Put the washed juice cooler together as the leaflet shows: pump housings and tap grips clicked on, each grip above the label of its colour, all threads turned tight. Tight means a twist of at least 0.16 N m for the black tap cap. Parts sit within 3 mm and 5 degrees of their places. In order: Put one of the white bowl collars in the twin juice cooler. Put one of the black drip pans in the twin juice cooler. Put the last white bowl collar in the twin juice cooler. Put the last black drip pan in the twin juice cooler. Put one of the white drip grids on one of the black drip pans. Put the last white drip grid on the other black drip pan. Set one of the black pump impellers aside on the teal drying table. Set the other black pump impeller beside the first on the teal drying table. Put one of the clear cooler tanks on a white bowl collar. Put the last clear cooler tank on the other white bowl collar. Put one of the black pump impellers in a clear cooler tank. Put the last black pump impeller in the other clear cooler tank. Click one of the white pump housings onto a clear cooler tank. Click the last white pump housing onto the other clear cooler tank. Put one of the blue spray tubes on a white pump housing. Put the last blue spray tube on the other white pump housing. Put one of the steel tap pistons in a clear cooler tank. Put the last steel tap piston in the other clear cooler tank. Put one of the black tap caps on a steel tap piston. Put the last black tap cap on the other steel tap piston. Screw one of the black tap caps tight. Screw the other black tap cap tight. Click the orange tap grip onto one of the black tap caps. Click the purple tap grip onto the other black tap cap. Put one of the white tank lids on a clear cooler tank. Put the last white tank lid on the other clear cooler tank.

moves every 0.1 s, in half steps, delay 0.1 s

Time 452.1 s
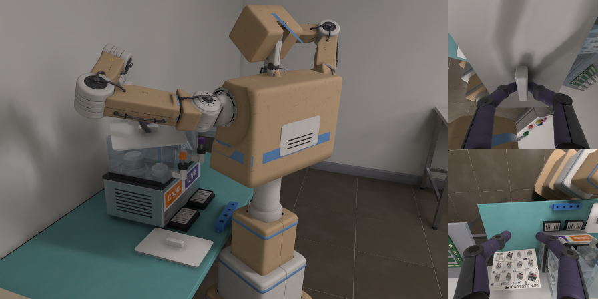C521 R553595663492600504459500409043t500471646i500529647e612522648 L437598562528585544467465588011t500513645i500485646e422552479

L498452552499452498500e506450539
L500458551498452497500e508448545
L500464548498452497500e512446547
L499468550495452497500e515444554
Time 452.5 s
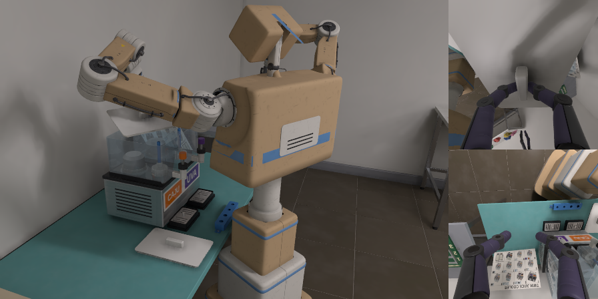C521 R553595663492600504459500409043t500471646i500529647e612522648 L435588574512586549437468571011t500513645i500485646e423542487

L499474547496454495500e518450558
L499476547496454495500e522450557
L499480547496454495500e526454561
L499484547497456492500e529458562
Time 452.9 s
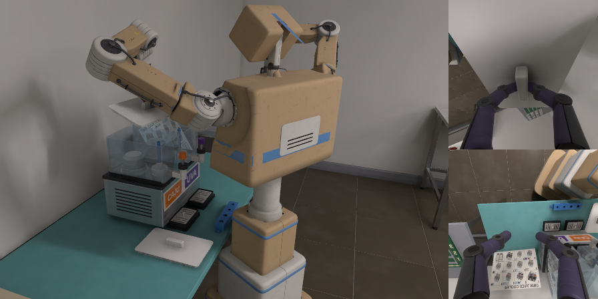C521 R553595663492600504459500409043t500471646i500529647e612522648 L434583585498588548416473546011t500513645i500485646e427530499

L499488547498454491500e531462562
L499490547498454491500e529470566
L499496547498456491500e531480568
L499500550500456490500e535480567
